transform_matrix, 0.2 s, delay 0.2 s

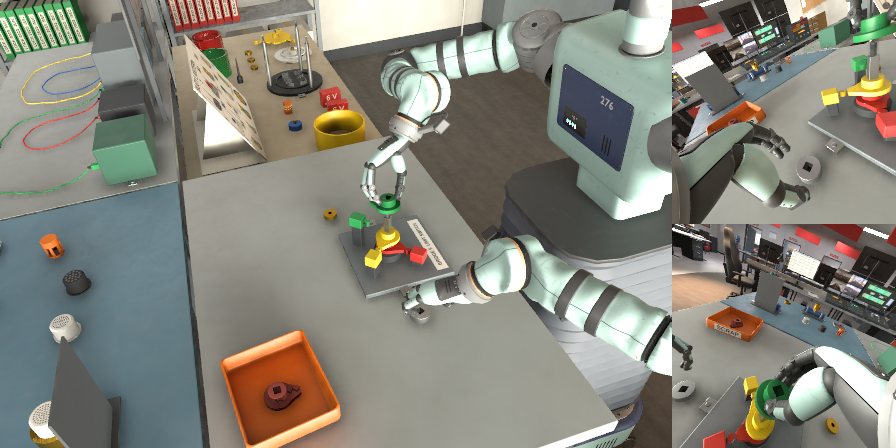R 474 -42 157, 2 40 -92, 100 -6 -1, 23, tips 13 22 104, 20 57 105, 5 58 105. L 467 148 54, -6 -35 -93, -99 17 0, 48, tips 13 -9 104, 20 -70 105, 6 -70 105. Base. Camera 736 682 754, -16 -74 -65, -96 27 -7
right matrix: 0.062 0.998 0.018 0.474 0.914 -0.064 0.400 -0.042 0.400 -0.008 -0.916 0.157; gripper: 0.023; thumb: 0.013 0.022 0.104; index: 0.020 0.057 0.105; middle: 0.005 0.058 0.105
left matrix: -0.160 -0.986 -0.056 0.467 -0.920 0.169 -0.353 0.148 0.357 -0.005 -0.934 0.054; gripper: 0.048; thumb: 0.013 -0.009 0.104; index: 0.020 -0.070 0.105; middle: 0.006 -0.070 0.105
base: 0.000 0.000 0.000

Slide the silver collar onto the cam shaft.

right matrix: 0.062 0.998 0.018 0.475 0.914 -0.064 0.400 -0.042 0.400 -0.009 -0.916 0.156; gripper: 0.008; thumb: 0.015 0.045 0.096; index: 0.018 0.045 0.102; middle: 0.005 0.047 0.101
left matrix: -0.159 -0.986 -0.056 0.467 -0.920 0.169 -0.353 0.148 0.358 -0.004 -0.934 0.055
